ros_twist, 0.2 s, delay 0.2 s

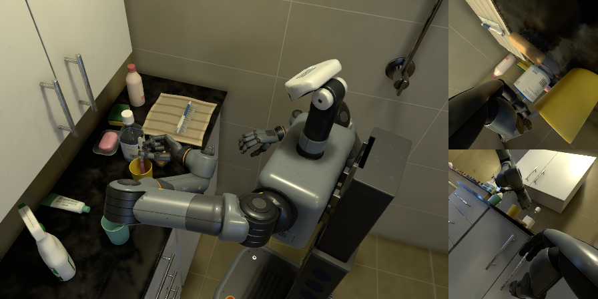R 322 -285 761, 47 48 -74, 52 53 67, 49, tips 17 14 123, 26 79 125, 6 80 125, -16 80 121. L 547 78 982, 80 60 0, -59 78 22, 2, tips 17 -36 124, 24 -54 125, 6 -55 124, -13 -40 65. Base. Camera -31 628 1893, 30 -58 -76, -86 -50 5

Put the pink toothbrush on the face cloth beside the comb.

right_twist: {linear: {x: 0.000, y: 0.000, z: 0.000}, angular: {x: 0.00, y: 0.00, z: 0.00}}
right_gripper: {position: 0.050}
right_thumb: {thumb_x: 0.000, thumb_y: 0.000, thumb_z: 0.000}
right_index: {index_x: 0.000, index_y: 0.000, index_z: 0.000}
right_middle: {middle_x: 0.000, middle_y: 0.000, middle_z: 0.000}
right_ring: {ring_x: 0.000, ring_y: 0.000, ring_z: 0.000}
left_twist: {linear: {x: 0.008, y: -0.007, z: 0.113}, angular: {x: 0.00, y: 0.00, z: 0.00}}
left_gripper: {position: 0.000}
left_thumb: {thumb_x: 0.000, thumb_y: 0.000, thumb_z: 0.000}
left_index: {index_x: 0.000, index_y: 0.000, index_z: 0.000}
left_middle: {middle_x: 0.000, middle_y: 0.000, middle_z: 0.000}
left_ring: {ring_x: 0.000, ring_y: 0.000, ring_z: -0.007}
cmd_vel: {linear: {x: 0.000, y: 0.000}, angular: {z: 0.00}}
